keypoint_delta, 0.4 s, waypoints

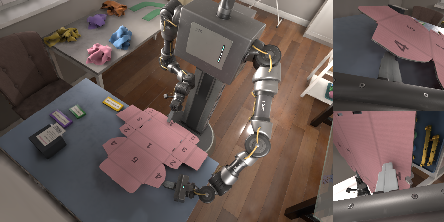R 120 1016 701, -35 52 -78, 21 86 47, 0. L 75 970 315, -95 17 25, 26 0 97, 0. Base. Camera 1016, 8 79 60, 99 -10 0

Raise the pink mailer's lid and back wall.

R501497500 L446499518512501526507501527 B500500500
